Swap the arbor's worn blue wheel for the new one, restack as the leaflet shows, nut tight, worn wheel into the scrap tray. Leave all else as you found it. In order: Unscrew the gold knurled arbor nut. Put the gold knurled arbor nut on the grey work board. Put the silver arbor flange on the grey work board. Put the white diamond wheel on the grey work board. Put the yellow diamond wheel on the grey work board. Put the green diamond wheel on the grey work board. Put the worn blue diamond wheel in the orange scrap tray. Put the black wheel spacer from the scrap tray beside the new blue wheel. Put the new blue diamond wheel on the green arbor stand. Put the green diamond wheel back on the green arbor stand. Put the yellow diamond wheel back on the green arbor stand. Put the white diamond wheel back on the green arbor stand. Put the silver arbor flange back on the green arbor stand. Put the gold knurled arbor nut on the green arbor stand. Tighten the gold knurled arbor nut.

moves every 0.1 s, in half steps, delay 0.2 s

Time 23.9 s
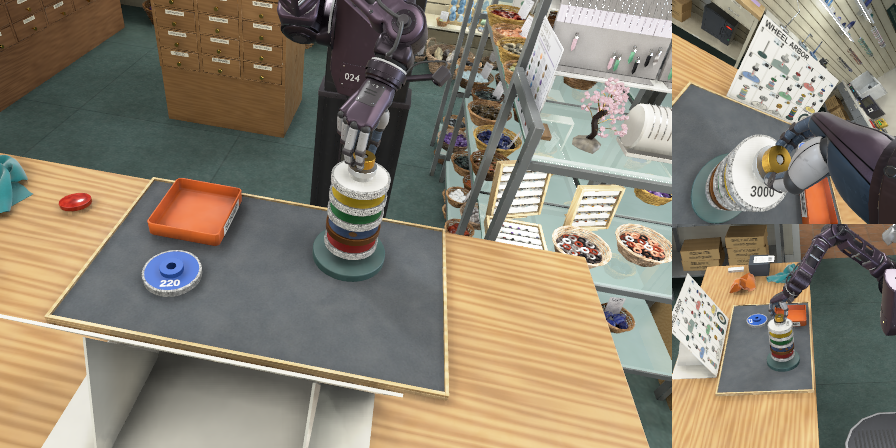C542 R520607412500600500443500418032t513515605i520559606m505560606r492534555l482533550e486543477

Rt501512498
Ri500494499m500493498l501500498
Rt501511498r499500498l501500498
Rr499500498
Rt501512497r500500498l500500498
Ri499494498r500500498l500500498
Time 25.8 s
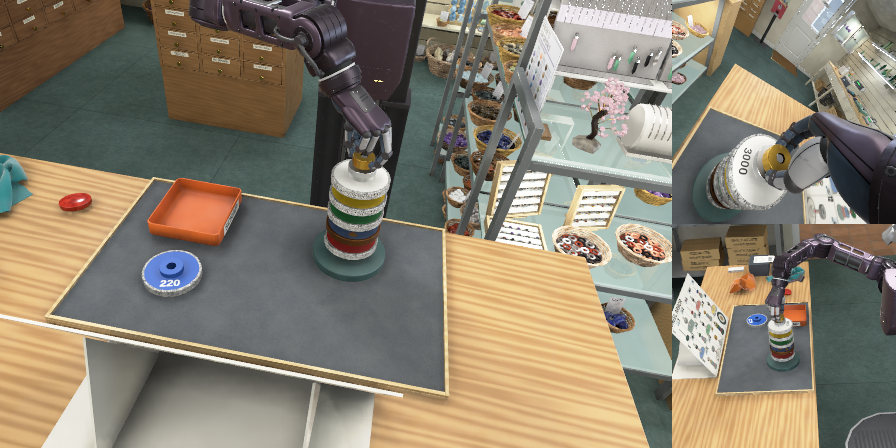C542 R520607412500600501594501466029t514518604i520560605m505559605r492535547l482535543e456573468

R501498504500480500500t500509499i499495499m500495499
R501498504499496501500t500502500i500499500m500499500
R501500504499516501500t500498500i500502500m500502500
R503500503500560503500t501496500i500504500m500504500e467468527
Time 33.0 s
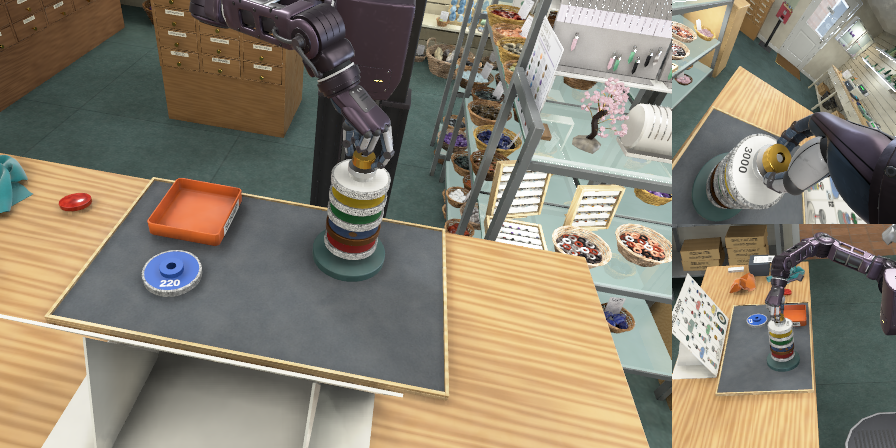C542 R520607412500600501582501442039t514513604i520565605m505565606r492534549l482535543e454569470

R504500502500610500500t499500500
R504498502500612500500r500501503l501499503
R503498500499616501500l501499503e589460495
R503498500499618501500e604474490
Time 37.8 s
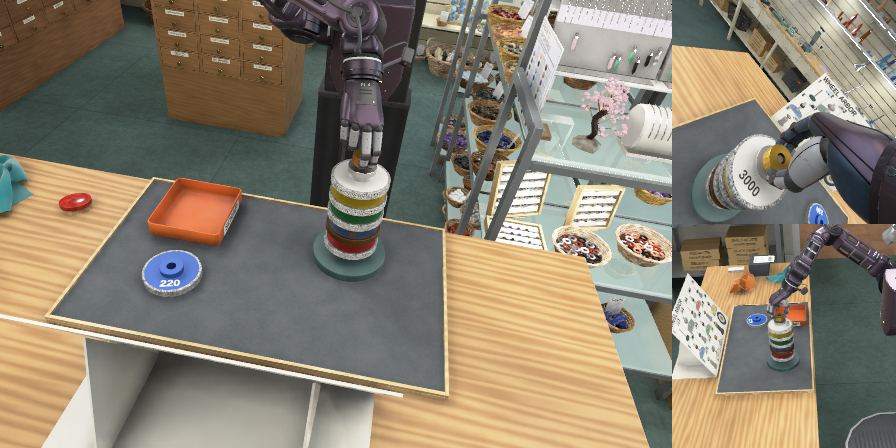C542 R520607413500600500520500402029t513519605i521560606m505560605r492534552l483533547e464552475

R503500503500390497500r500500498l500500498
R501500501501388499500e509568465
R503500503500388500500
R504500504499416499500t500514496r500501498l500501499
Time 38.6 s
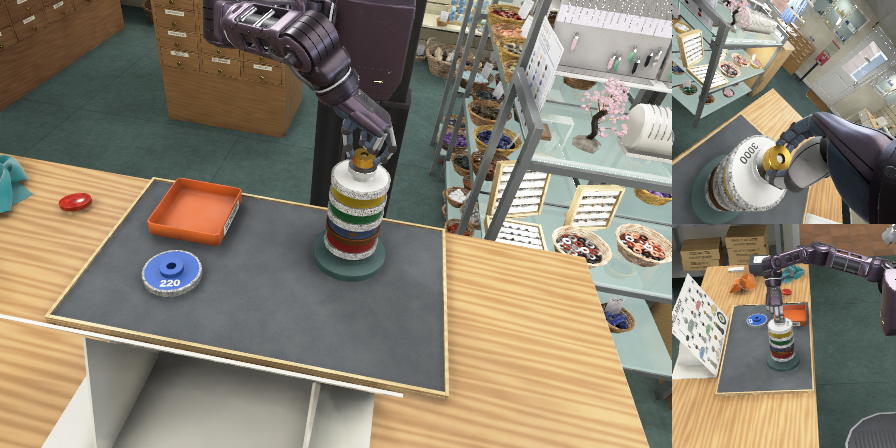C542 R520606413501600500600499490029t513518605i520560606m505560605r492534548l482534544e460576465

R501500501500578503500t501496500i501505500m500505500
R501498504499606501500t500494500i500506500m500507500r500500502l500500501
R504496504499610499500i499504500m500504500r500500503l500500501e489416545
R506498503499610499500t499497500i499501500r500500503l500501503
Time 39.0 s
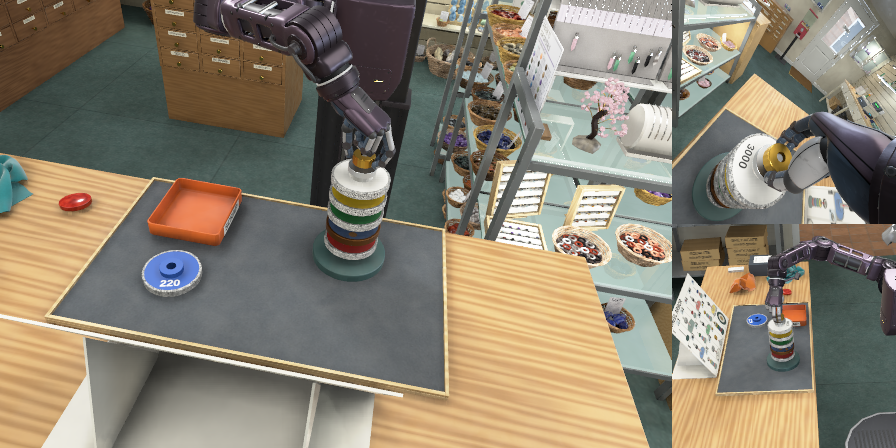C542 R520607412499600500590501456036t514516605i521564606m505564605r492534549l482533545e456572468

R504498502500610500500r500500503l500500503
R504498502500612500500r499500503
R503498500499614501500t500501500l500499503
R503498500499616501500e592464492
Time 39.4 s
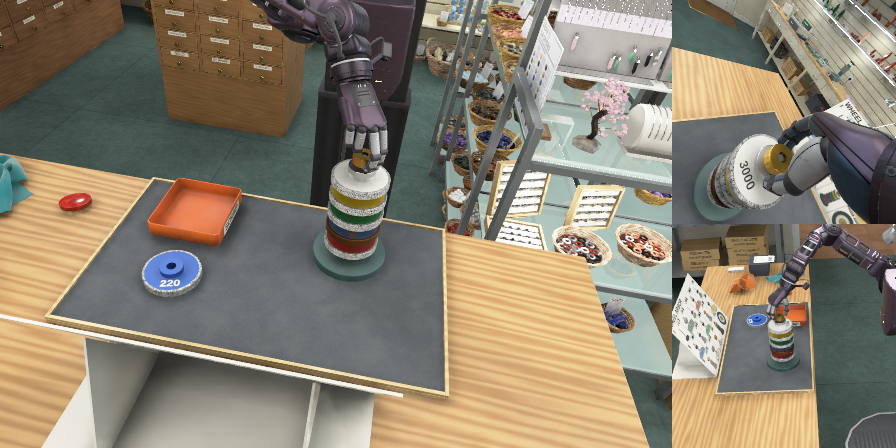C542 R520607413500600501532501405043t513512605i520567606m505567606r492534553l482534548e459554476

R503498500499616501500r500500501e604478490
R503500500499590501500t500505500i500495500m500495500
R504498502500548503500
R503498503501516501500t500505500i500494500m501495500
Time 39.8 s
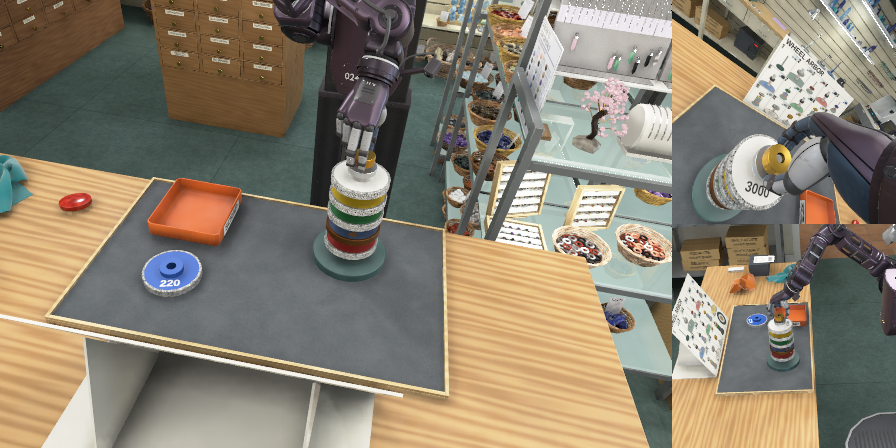C542 R520607413501600500453500412042t513512605i520567606m505567606r491534555l482533550e477545476

Rt500505500i500494500m501495500
Ri500494500m500495500
Rt499500500i500499500m500494500
Rt500505499i499496499m500498499
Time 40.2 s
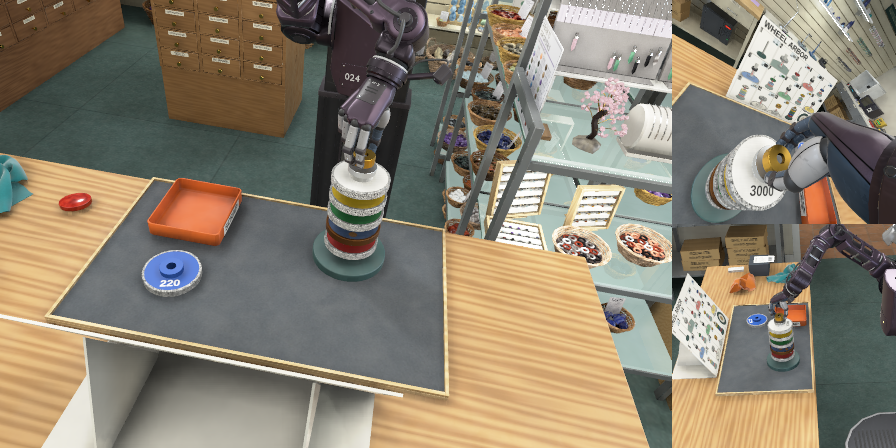C542 R520606413500600500442500418031t513517605i520560606m506560606r491534555l482533550e483545475

R503500503500474500500t500512497i499494498m500496498r500501498l501500498
R503500503500430500500t501517496i499491498m500494497r500500497e434502508
R503500503500398500500m500493497e397528502
R503498503500386500500i499491498r500500498l501500498
R501498501500384497500r500500498
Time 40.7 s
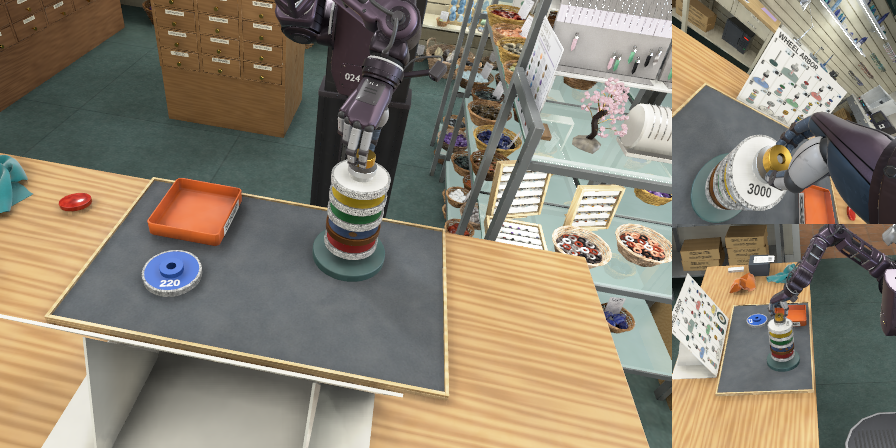C542 R520606413500600500462500408029t513518604i520560606m505560605r492534554l482533549e477545476

R503498503499388499500i499490498r500500498l501500498
R503498503500390500500
R503498503500392500500r500500498l500500498
R503498503500388500500e497574467
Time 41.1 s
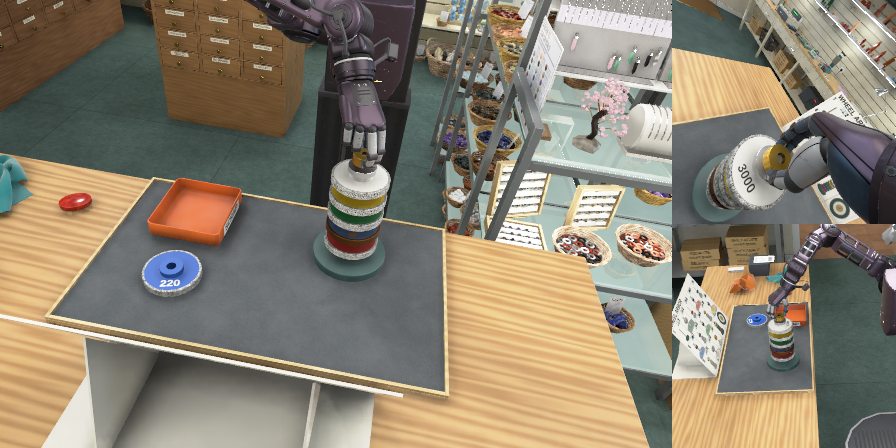C542 R520606413500600500542500409029t513519604i520560606m505560605r492534552l483533547e457558474

R503500503500386500500e529560460
R503498503499402499500r500501498l500501499
R503498503499444499500
Rt501509498i499494499m500496499r500500499
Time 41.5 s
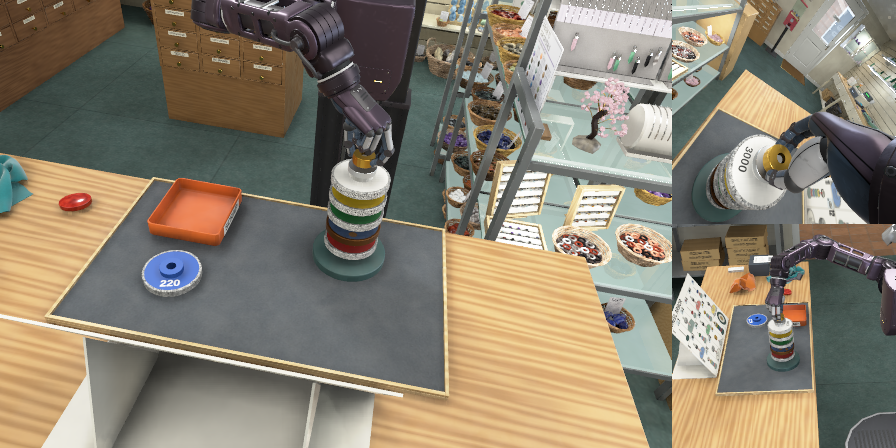C542 R520606412499600501594501466029t513519604i520560606m506560605r492533550l482533545e456573468

Rt500502500i500499500m500499500r500499501l500499500
R503500503500516500500t500498500i500502500m500502500
R503500503501558501500t500496500i500504500m500504500l500499501e467468527
R500498503500596503500t500495500i500508500m500507500r500500501
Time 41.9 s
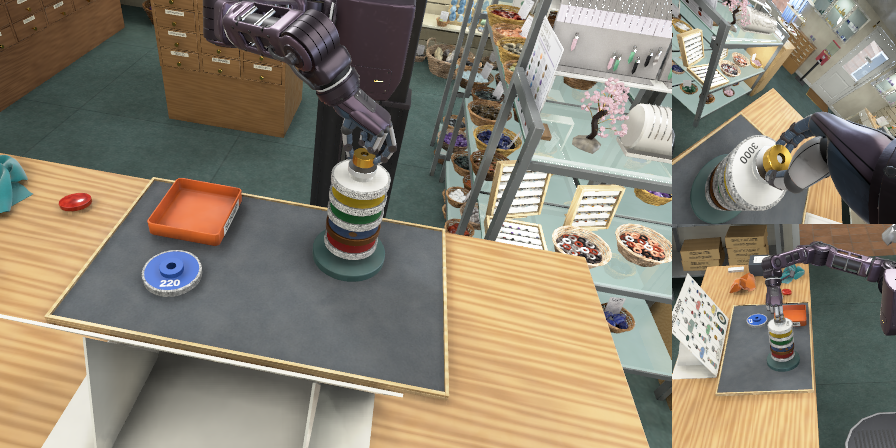C542 R520606412500600500599500490030t513518604i520560606m505560605r492534549l482534544e460576465

R501498504499612501500t500495500i500506500m500505500r500500502l500500502
R506498503499612499500t500498500i500503500r500501504l501500502e505412541
R506498500499610499500i500500499l501499502
R504498502499610501500r500501503l500501503
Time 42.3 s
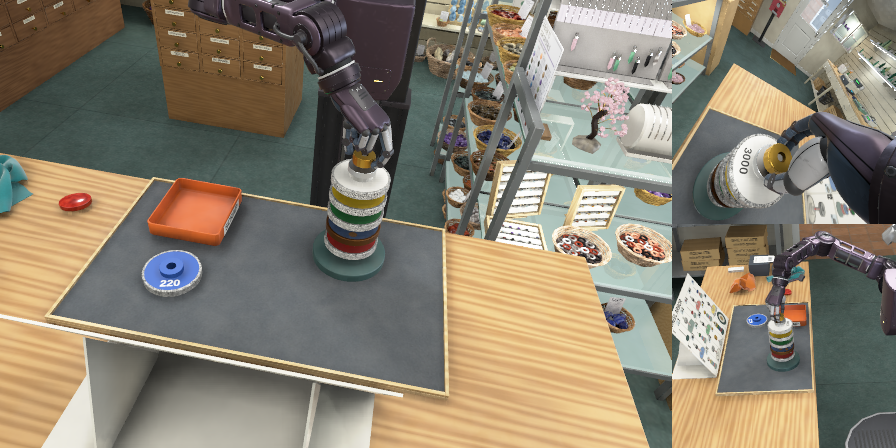C542 R520606413499600501578501438041t512513605i520567606m506566605r492533550l482533545e454566472

R503498503499612501500r500500502l500500503
R501498501499616501500
R501498499499616501500r500500501
R503500500499608501500t500505500i500495500m500495500
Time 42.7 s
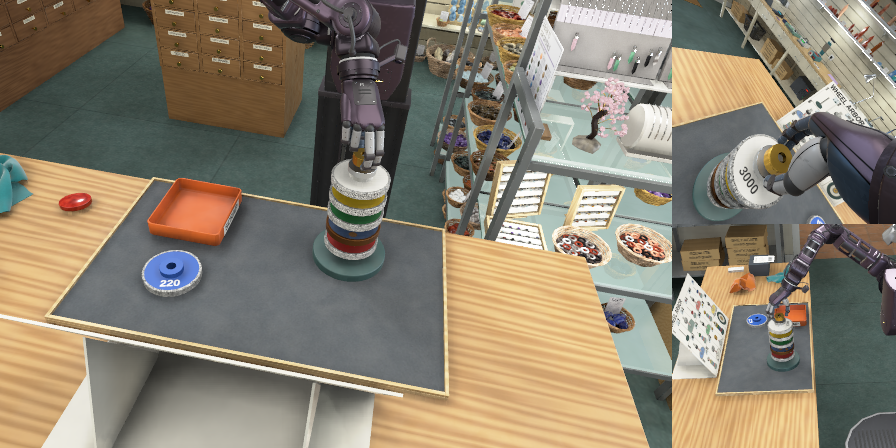C542 R520606413500600501500501400042t513512605i520567605m506567605r492534554l482533549e470547477

R504500502499566501500e567494494
R504498502501526501500t500505500i500495500m500495500
R500498503t500504500i500495500m500495500
R500500503500500500500t500504500m500495500
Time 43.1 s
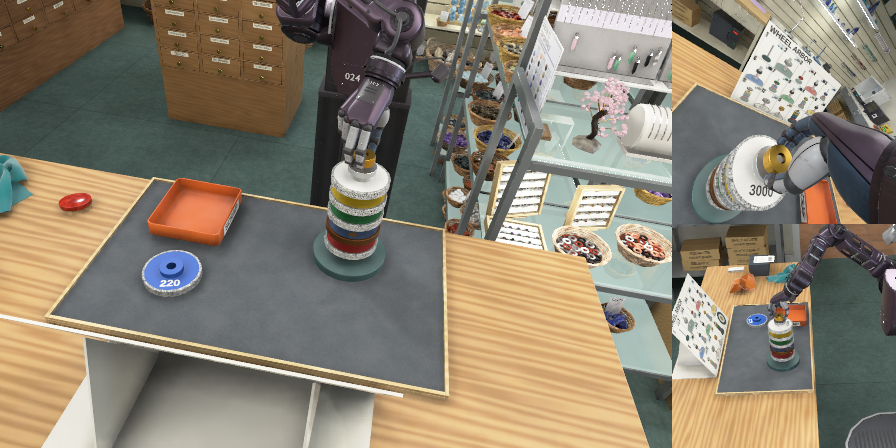C542 R521606412500600499443500418034t513516605i520563605m506562605r492534555l482532550e483545475

Rt500500499i499500500m500499500
R501500501500490500500t500506499i499499500m500498499l500501500
R501500501500450500500t500512497i499496499m500495498r500500498l500501498
R503500503500408500500t501516497i499493499m499493498l501500498
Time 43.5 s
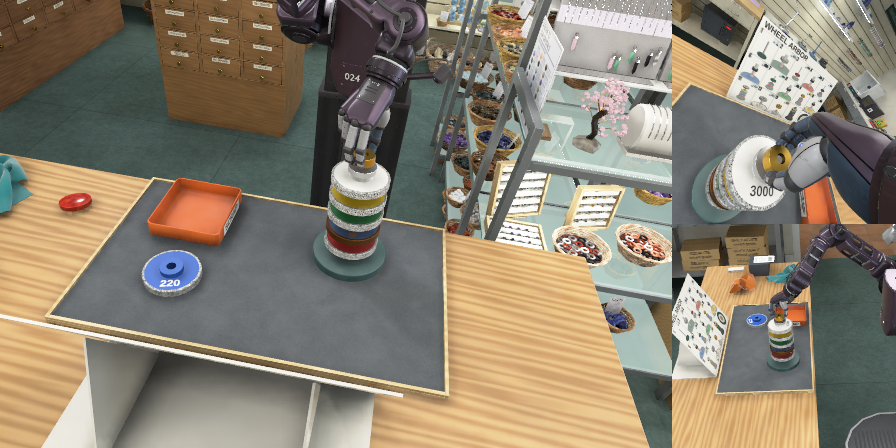C542 R520606413500600500442500418031t513517605i520560605m506560606r492534555l482532550e483545475

R500498503500388500500t500515497r500500497l501500498e387542500
R500498503500384500500i499493499m500492498l501500498
R500498500500386500500r500500498l500500498
R501498501499388499500i500492498r500500498l500500498
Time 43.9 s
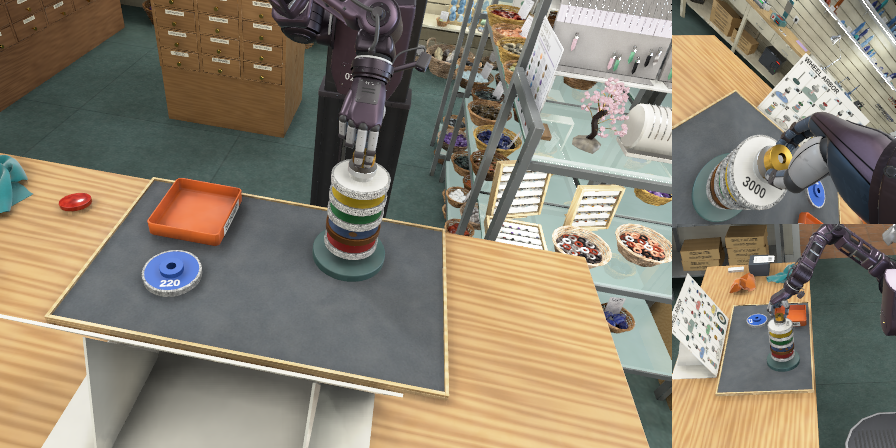C542 R521606413500600501503501400029t514519604i520561605m505561605r492534553l483533547e463552475

R501500501500390497500r500500498l500500498
R501500501501388499500
R501500501500388500500t498514497r499500498l500501498e515564465
R503498500499390499500
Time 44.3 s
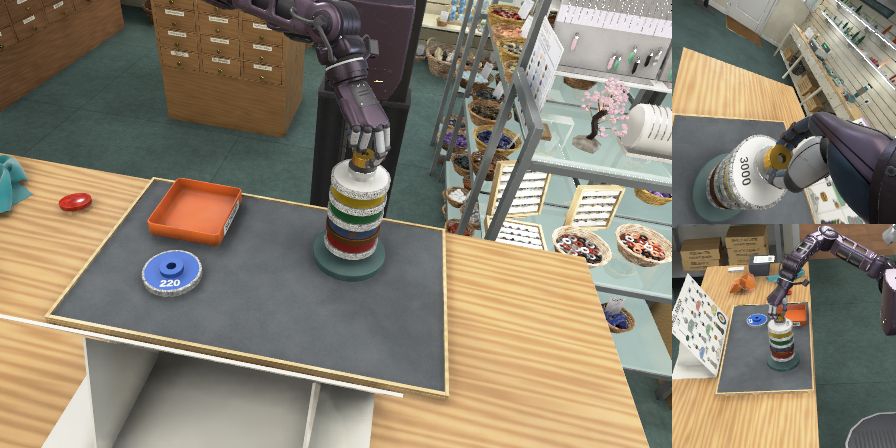C542 R520606413500600500567500426029t514519604i520560605m505560605r492534551l483533545e454564473

R504498502500424497500
R503500503501466499500t499511497i499494499m500493498r500501499
R503498503t500505499i500498500m500498499
R503498503500504500500t500499500i500501500m500501500r500500501
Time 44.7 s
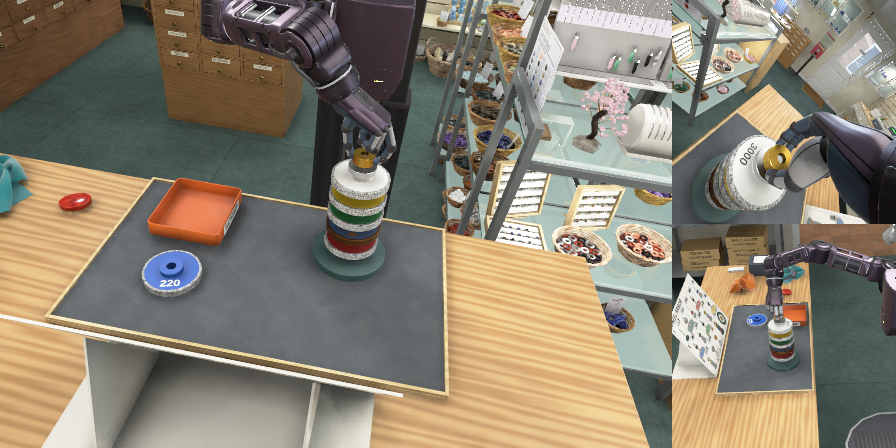C542 R520606413500600500599500487029t513519605i521560605m506560605r491534549l482534544e459576466

R503500500500542500500t500497500i500503500m500503500e475480517
R501500501501584501500t500496500i500505500m500505500
R501498504500606500500t500494500i500506500m500505500r500500502l500499503e468428545
R504496504499610499500t500496500i499505500r500500503
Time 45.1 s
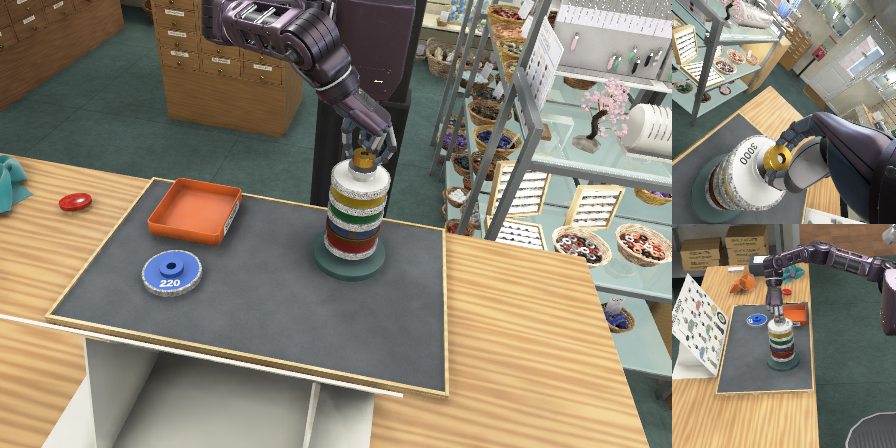C542 R520606412500600500598500479033t513517605i521562605m506562606r492534549l482534543e458575466

R506496503499612499500i499502500m500501500r500500503l500499505
R507498502500610500500i499500500r500500503
R504500502500612500500i500499500r500500503l500500503e578422518
R503500500500614500500r500500502e588444505
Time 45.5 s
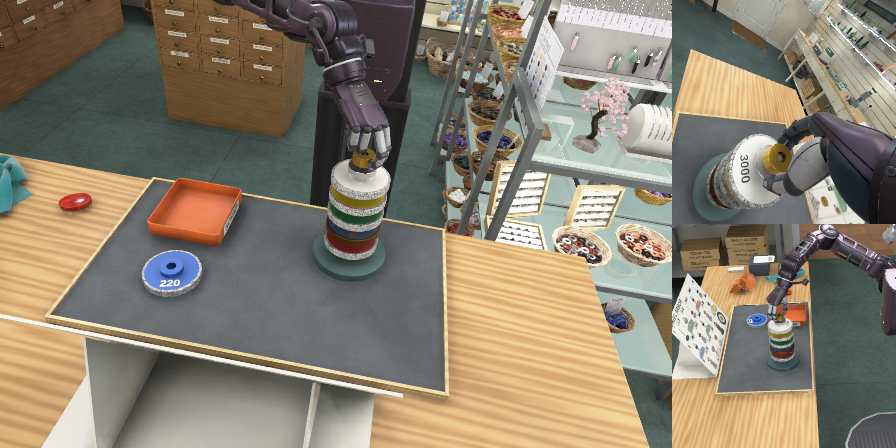C542 R520606413500600500555500416043t513512604i520568605m506567606r492534552l482533547e456558475

R503498500499616501500t499500500r500500502
R503498500500614503500t499503500i500498500m500497500
R503498500500584503500t500505500i500495500m500495500e584490492
R504498502500540500500t500505500i500495500m500494500
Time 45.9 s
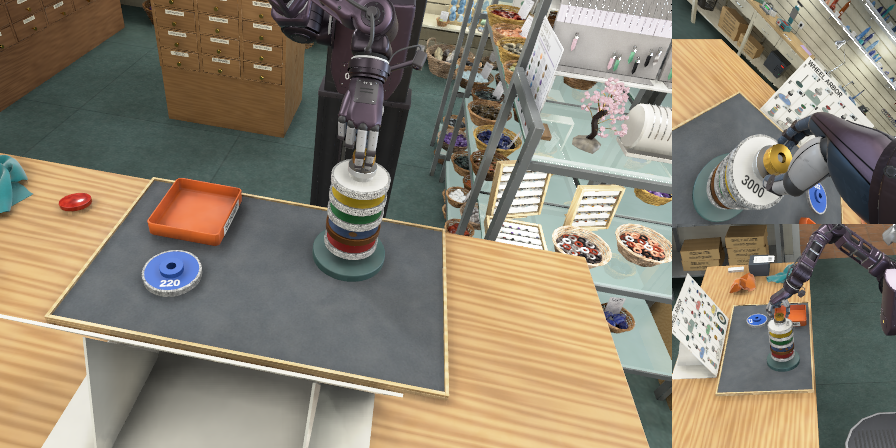C542 R520606413501600500467500406042t513512604i520567605m506567606r492534555l482533550e478545476

R501498504500512500500t500505500i500495500m500494500
Rt500504500i500495500m500494500
Rt500501500i500495500m500499499
R503500503500498500500t500504499i499498499m499497498
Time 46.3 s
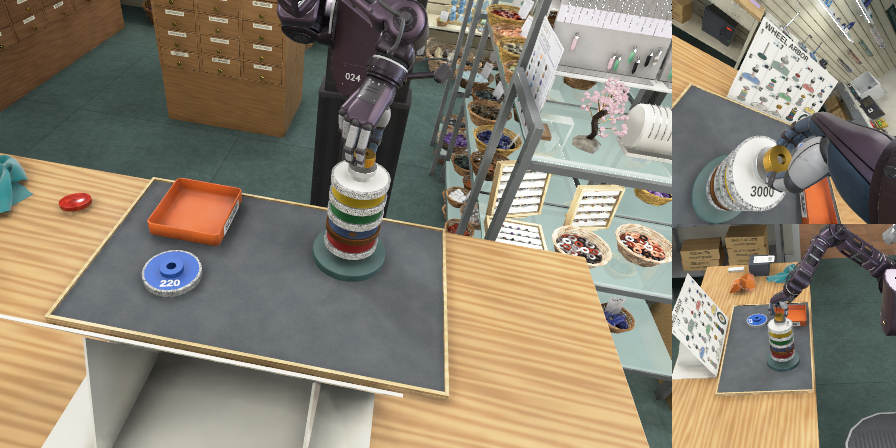C542 R520606413501600500442500418032t513517605i520562605m506561606r492534556l482533550e483545475

R503500503500466500500t500511498i499496499m499495498r500500498l501500498
R503500503500422500500t501516496i499494498m499492497
R500500503500394500500t500514497m500492498r500500497e391536499
R500498503500386500500t500514497i499492499m500491498l501500498
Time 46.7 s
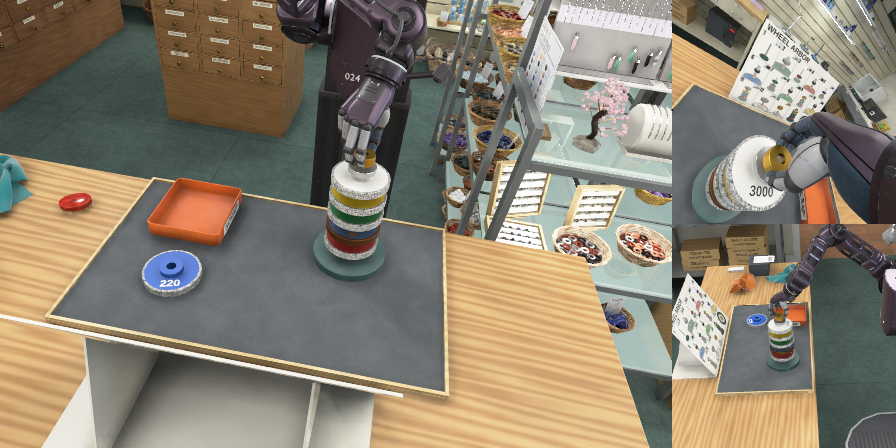C542 R521606413500600500449500414030t513518604i520560605m505560605r492534555l482533549e481545476

R501498501500384500500r500500498
R501498501500386500500t499513497r500500498l500500498
R501498501499388499500r500500498l500500498
R501500501499390499500
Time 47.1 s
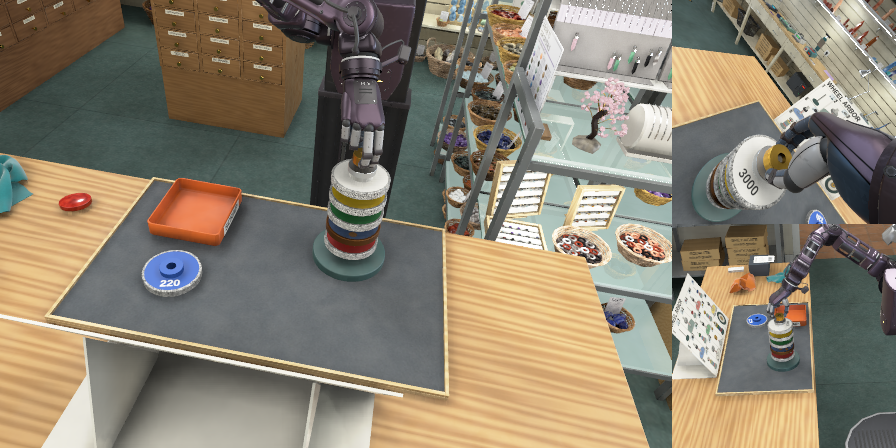C542 R520606413499600501525501403028t514519604i520560605m505560605r492534552l483533547e460554475

R501500501501390499500t498514496r500500498l500501498e503572468
R501500501501386499500
R503498503501408499500e544540465
R503500503501452499500r500501498l500501499
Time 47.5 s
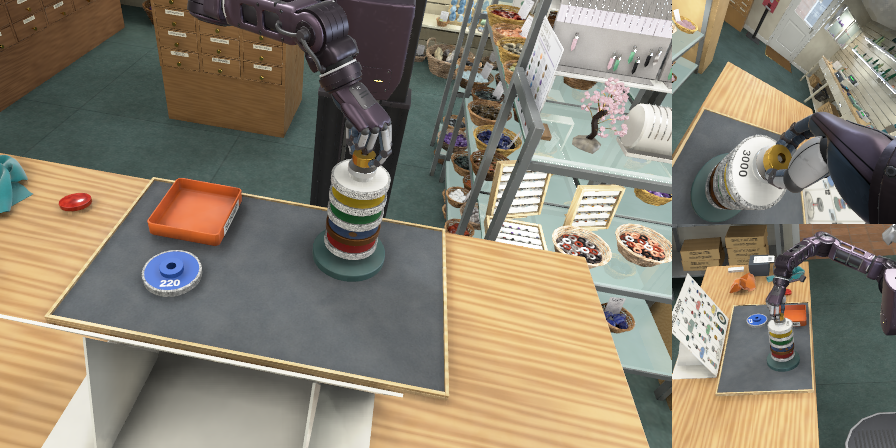C542 R520606413499600500587500450028t514519604i520560606m504560606r492534550l482533545e454570470

R503498503500484500500
hold
hold
hold
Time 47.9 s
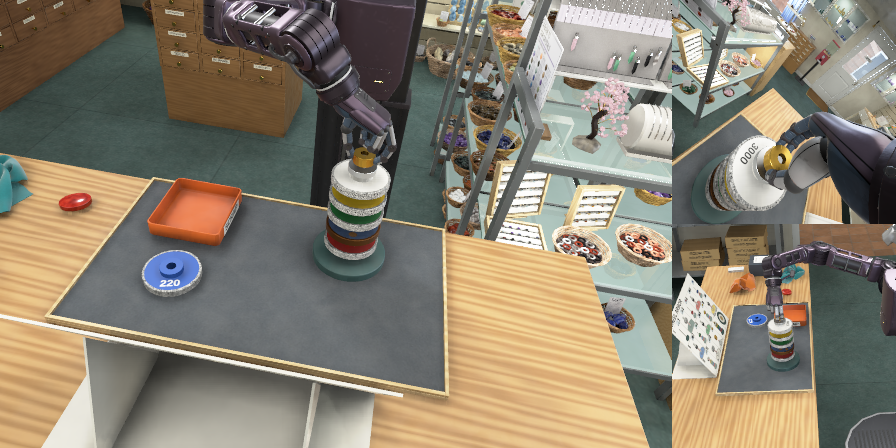C542 R520606413500600500600500490028t513519604i520560606m504560606r492534548l482534543e460576465

Rt498514497m501492497r500501499
hold
R501498501
hold
hold
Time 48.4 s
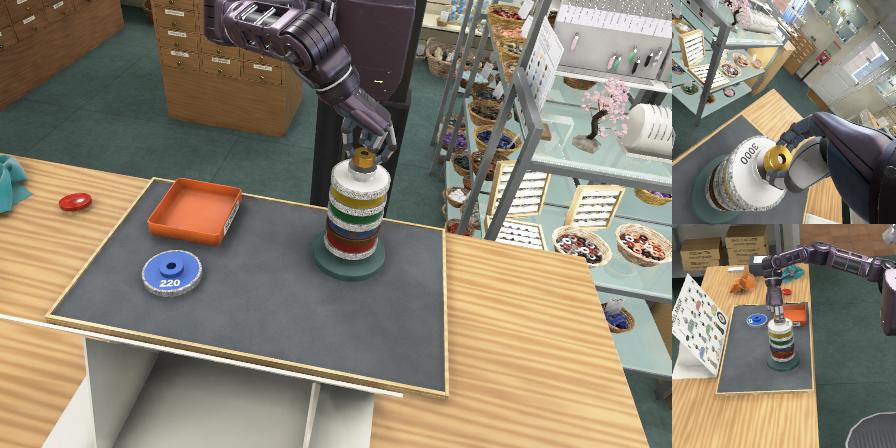C542 R520606413500600500600500490029t512519604i520560606m505560605r492535547l482535543e460576465

Rt499507499i500496499m500496499
R503498500500508500500t500500499i499500500m500499500
R501498499499546501500t500498500i500502500m500502500
R500498500500588503500t500496500i500505500m500504500e458452538
R501498504500608500500t500495500i500507499m500507499r500500501l500500501
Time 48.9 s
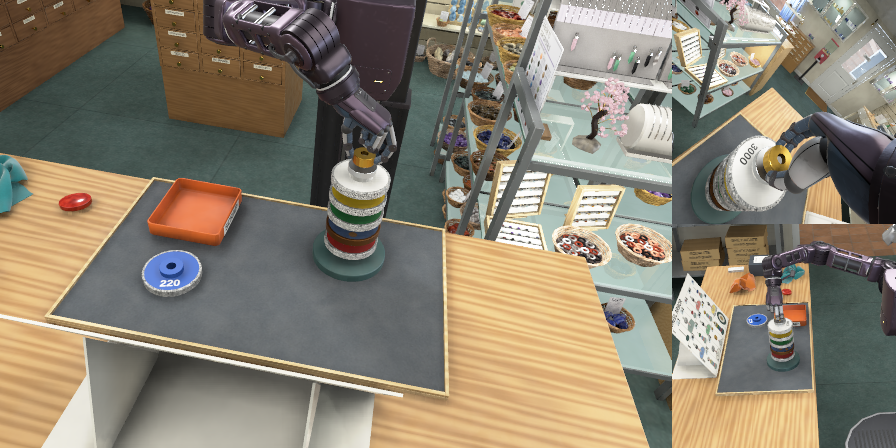C542 R520606412500600500597500478032t512517604i520561606m506561606r492535547l482535543e458574467

R503498506499612499500m500505499r500499505l501498502e496412544
R506500503499610499500i500502500m500502500r500499504l500499504
R506500503500610500500l500499503
R504498502500614500500r500500502e578420518
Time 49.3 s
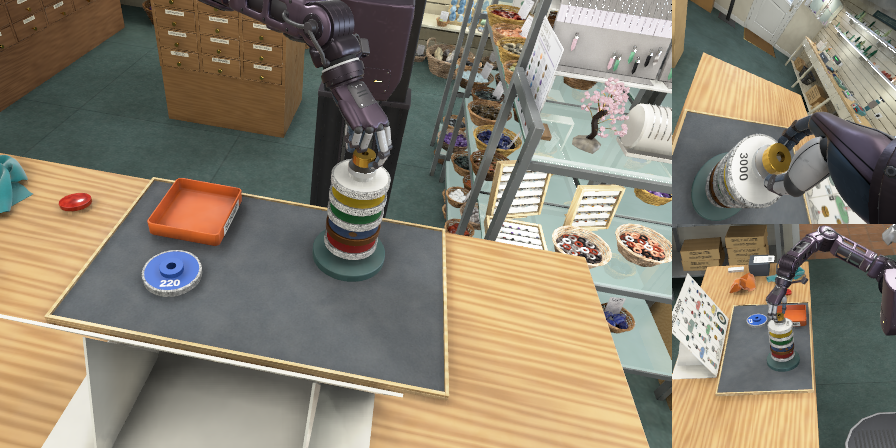C542 R520606413499600500561500421042t512512604i520567605m506567605r492535550l482533544e454563473

R503498500500616500500l500500501e588446502
R503498500499616501500l500500501
R501500501499614501500t500504500i500496500m500496500r500499503l500500503e605482488
R503500503500580503500t500505500i500495500m500495500
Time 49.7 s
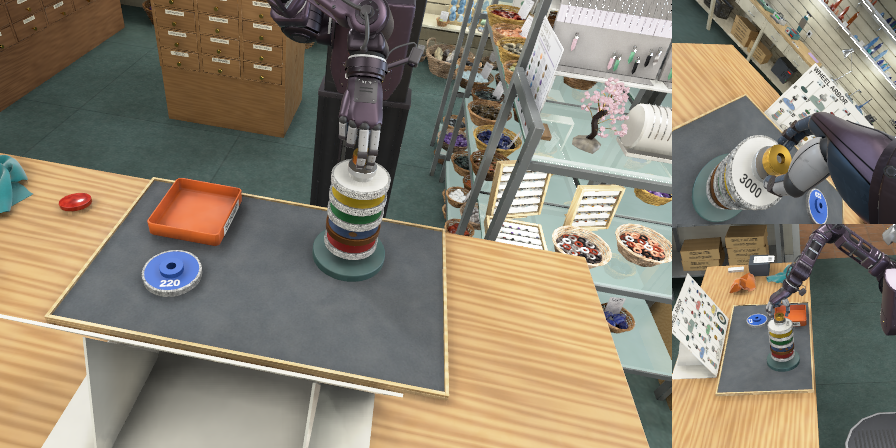C542 R520606413501600501485501401042t512512604i520567605m506566605r492534552l482533547e468547477

R504500502501536501500i500495500m500495500
R501500501t500504500i500494500m500495500
Rt500504500i500494500m500495500
Rt500499500i500494500m500494500
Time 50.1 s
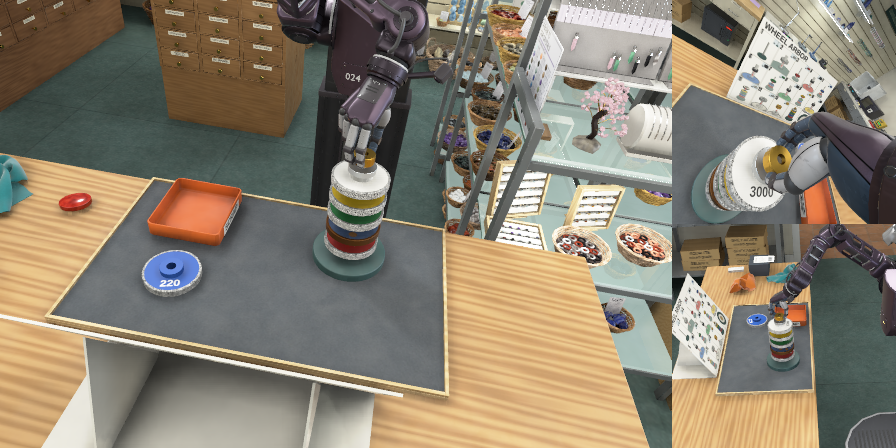C542 R520606412500600500442500418033t512516604i520562605m506562605r492533555l482533550e483545475

R503500503500496500500t500504499i499498499m500498499
R503500503500462500500t501510498i499496498m500496498r500501498l501500498
R504500504500418500500t501517497i499493498m500494497r500500497
R501498504500392500500t501515497
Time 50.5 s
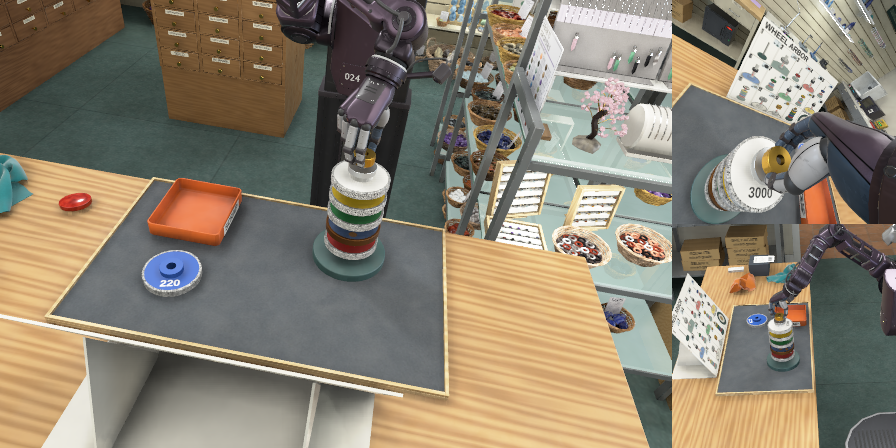C542 R520606412500600500445500416031t513516604i520559606m505559606r492533555l482533550e483545475

R501498504500386500500r500500498l500500498
R503498503500388500500t500512497i499491498r500500498
R503498503499388499500r500500498l500500498
R501498501499388499500r500500498l500500498
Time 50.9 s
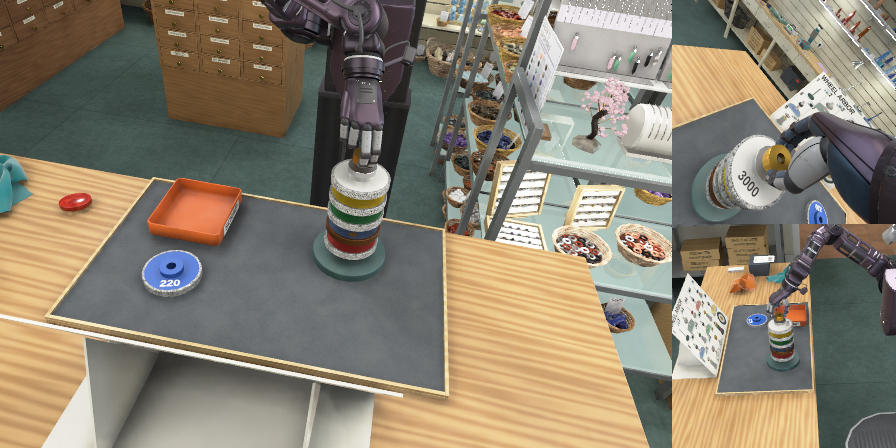C542 R520606413499600501517501402029t513518604i521560605m506560605r492534552l482533547e465551476

R501498501501390499500
R501498501501388499500i498491498r499500498l500501498e506576462
R501498501501386499500
R503498503500412497500e543536467
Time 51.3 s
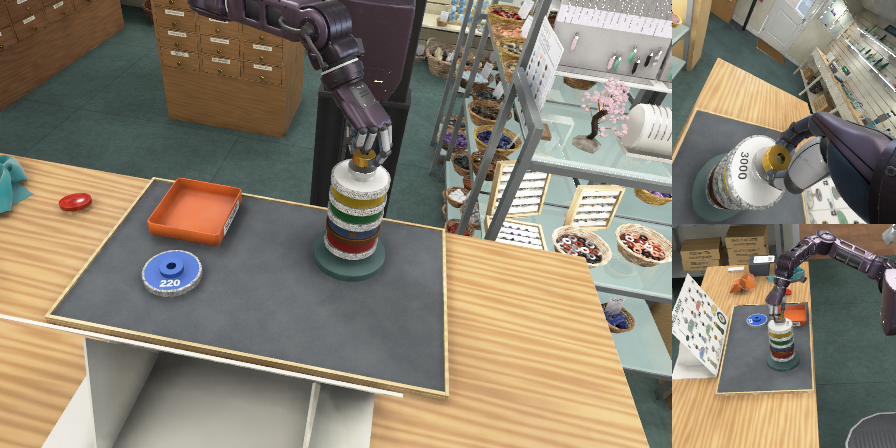C542 R520606412499600500588501453029t513518604i521560605m506560605r492533549l482533545e454571469

R501498504500456497500t499511498r500501499l500500499
R501498504500488500500t499506499i500496499m500497499
Rt501500500i500501500m500501500r500500501l500500501
R501498501501528501500t501498500i500503500m500502500r500499501l500500501
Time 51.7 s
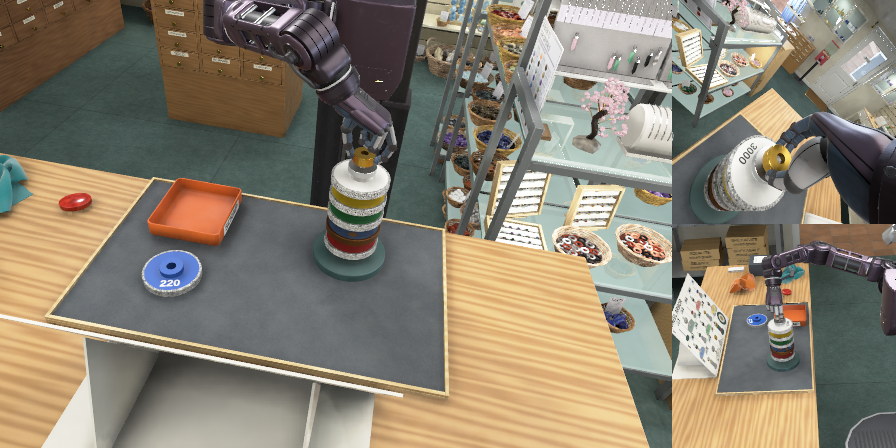C542 R520606412501600500599499490029t513518604i520560605m506560605r492534548l482534544e459575465

R501498501501574501500t501496500i500504500m500504500
R501498504500604500500t500496500i500504500m500504500e461438543
R503498506500612500500i500504500m500504500r500500501l500500501
R504498504500610500500t499498500r500500503
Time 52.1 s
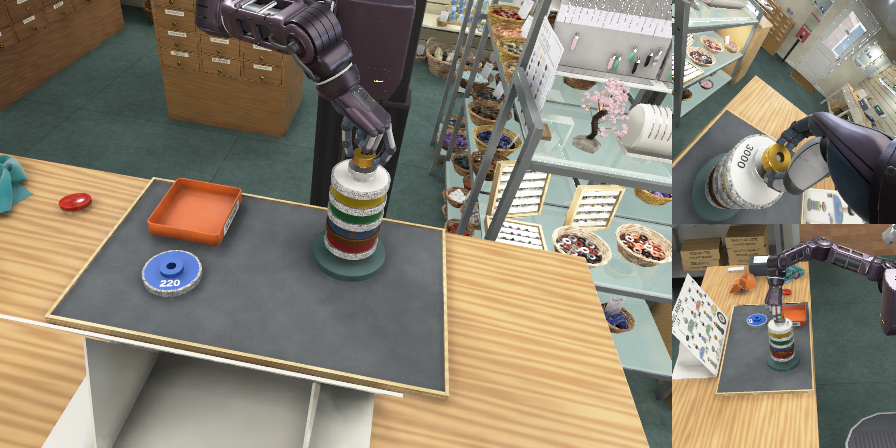C542 R520606412499600500591501458036t514515604i520564605m506563605r492533549l482534544e456573468

R507500502500610500500l500500501
R506500500500612500500l501498503e570416523
R503498500499614501500r500500502
R501498501499616501500
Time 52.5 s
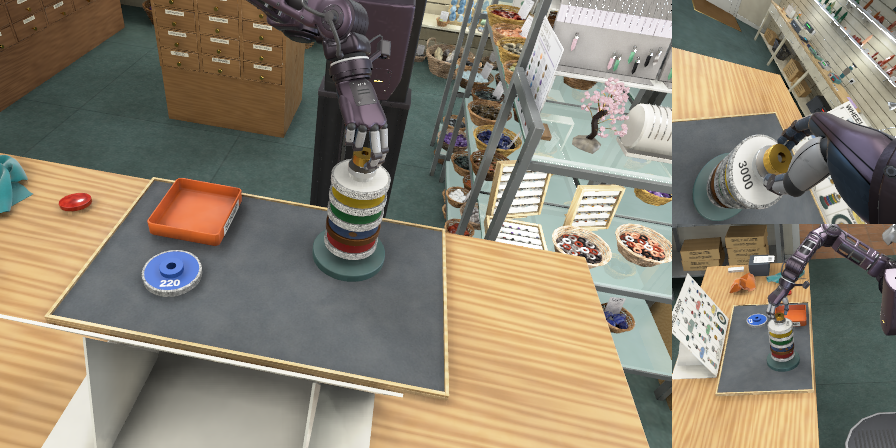C542 R520606413500600501534501406041t513513604i520567605m506566605r492533552l481534545e458556475

R503498500499618501500i499500500r500500502l500500502
R503498500499598501500t500505500i499495500m500495500r500501503l500501502
R504500502500552503500i500495500r500501502
R501500501501518501500i500495500m500495500
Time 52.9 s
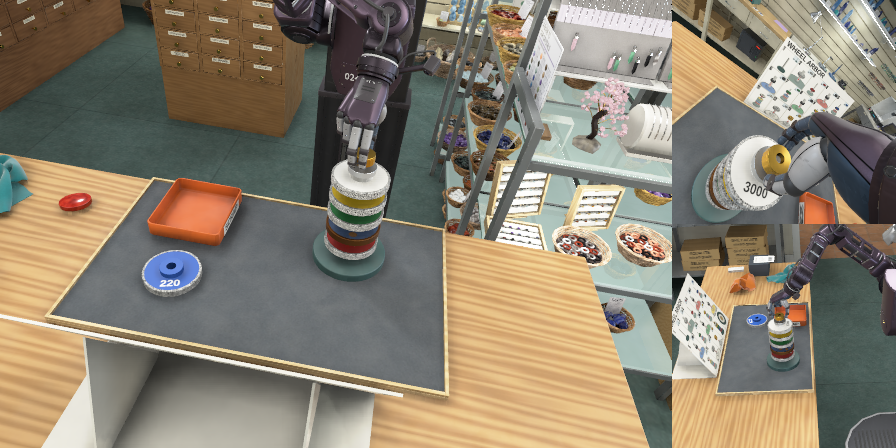C542 R520606412501600500455500411041t513513604i520567605m506566605r492533554l482532549e477545476

R500500503t500499500i500495500m500495500
Ri500495500m500495500
Ri500494500m500497500
R503500503500478500500t500505500i500498499m500498499
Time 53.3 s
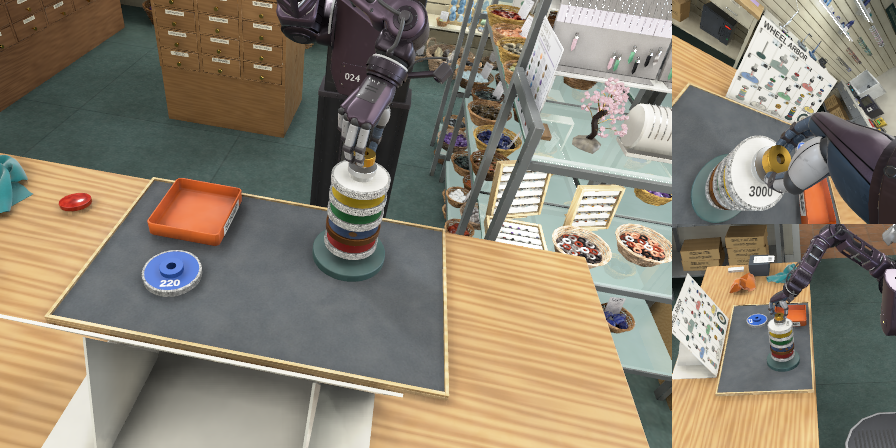C542 R520606413500600500442500419032t513515604i520560606m506560606r492534555l482533550e483545475

R503500503500434500500t500511499i499496499m500496498r500500498l500500498
R503500503500400500500t501516497i499493498m500493497e406514509
R503498503500388500500i499492498r500500497l501500498
R503498503500386500500t500514497i499490498m499491498l501501498
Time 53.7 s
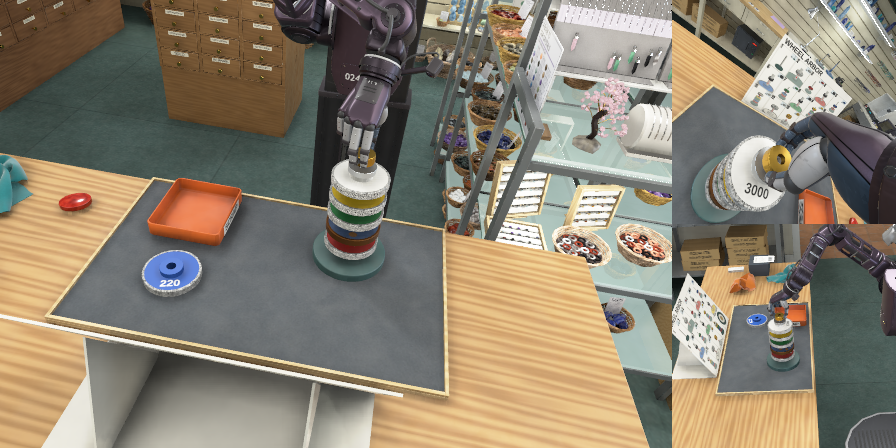C542 R520606412500600501469501405030t513517604i520560605m505559605r492534554l482533549e477546476

R503498503499388499500r500500498e417566491
R503498503499388499500r500500498l500500498
R503498503500390500500r500500498l500500498
R501498501501390499500
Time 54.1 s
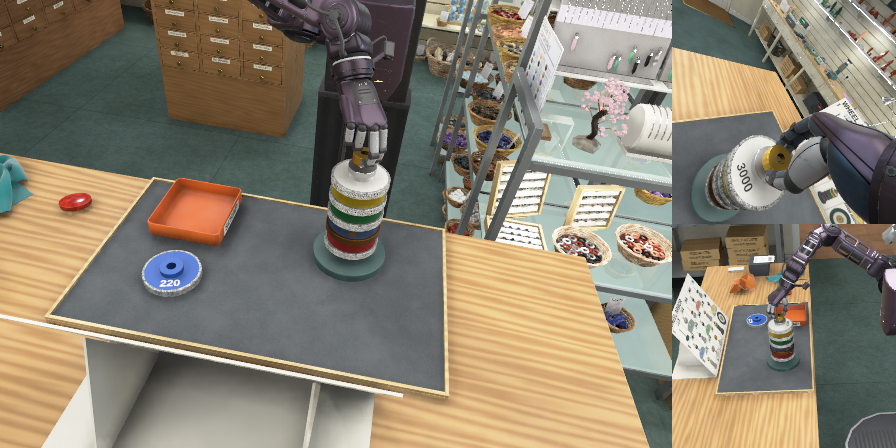C542 R520606412499600500548500412029t513518604i520559606m505558605r492534552l483534547e458555475

R500498503501388499500r500500498l500500498
R501500504500398497500e542552460
R501500504500440497500
R501498504500478500500t499509498i499493498m500495498
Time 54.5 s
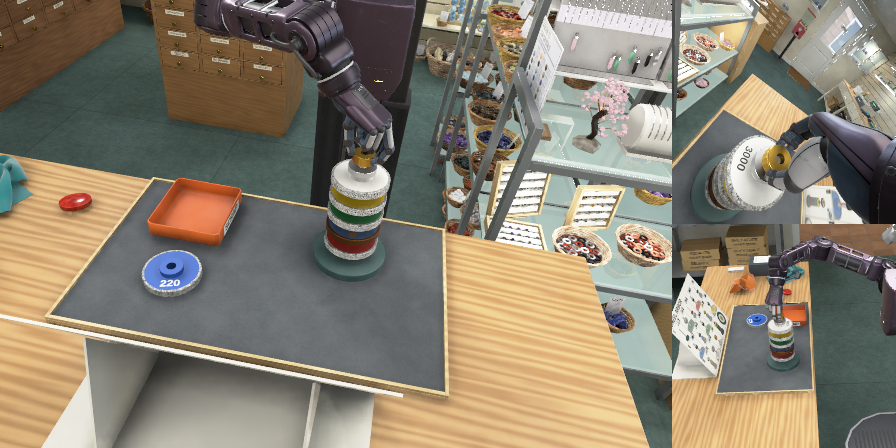C542 R520606412500600500596500473028t514518604i520559606m504558606r492534550l482534544e456572468

Rt500502500i500499500m500499500
R500498503501512501500t500499500i500502500m500502500r500500501l500500501
R500500503501556501500t501496500i500504500m500503500
R500500503500594503500t501494500i500507500m500508500
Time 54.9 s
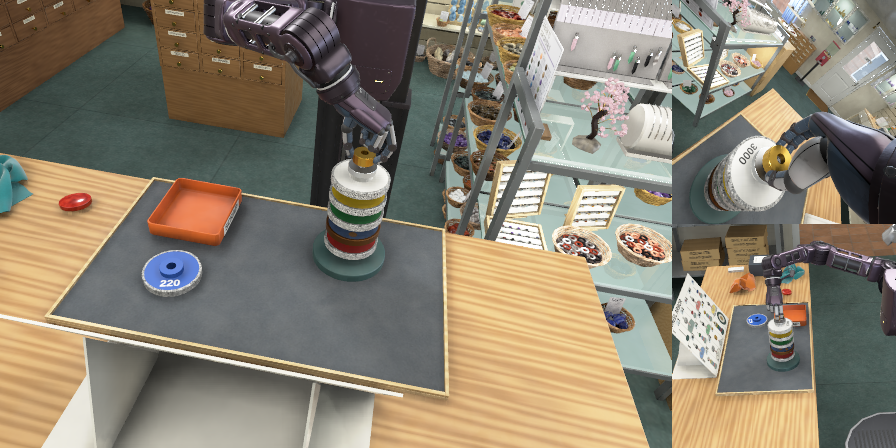C542 R520606412501600500599499490030t513517604i520560606m504559606r492534549l482534544e460575465

R501498504500610500500t500494500i500506499m500508499r500500503l500500502e474426545
R506498503499612499500t499498500m501506499r500500503l500500503
R507498502499610499500i500501500m501501500r500500503
R506498500500610500500i500499500m501499500r500501503l500500502
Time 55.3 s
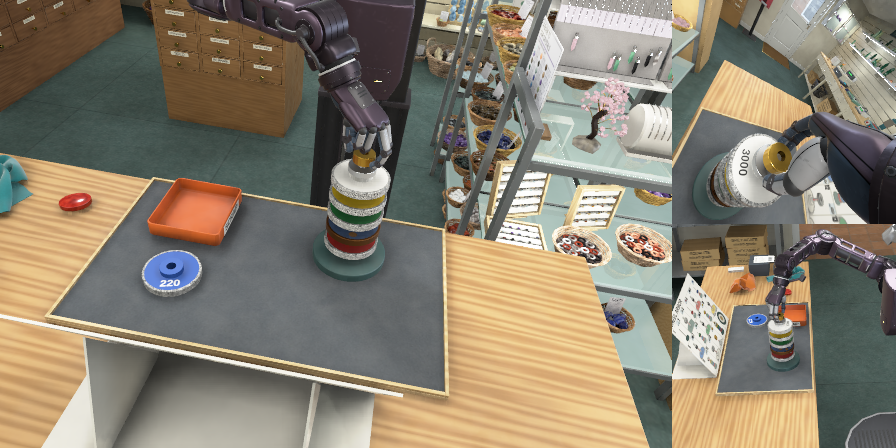C542 R520606413500600501573501432043t514511604i520567605m504567605r492534551l482534546e454566472

R503498500500614500500m500498500r500500502e583422517
R501498501499614501500i500499500r500500502l500500501
R501498501497614503500l500500501
R504498502500608503500t500505500i500495500m500495500l501499502
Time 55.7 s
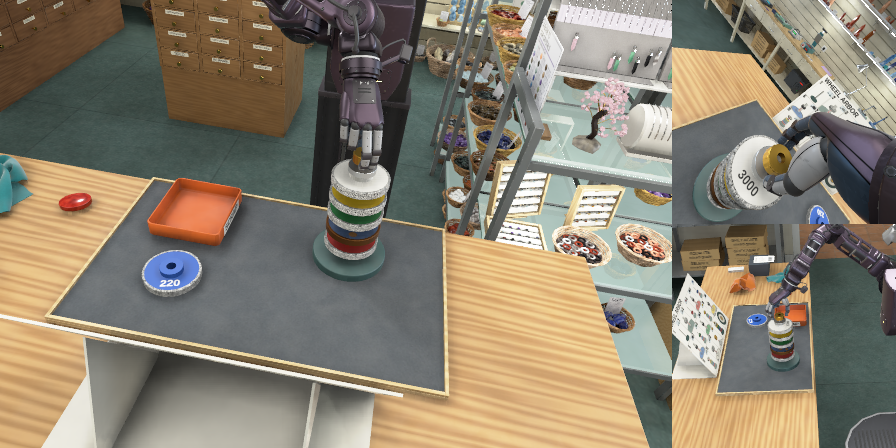C542 R520606413501600501501501400042t513512604i520567605m505567605r492534554l482534548e465549477

R504500502500570503500
R504500502500528503500t500505500i500495500m500495500
Rt500504500i500495500m500495500
Rt500499500i500496500m500495500
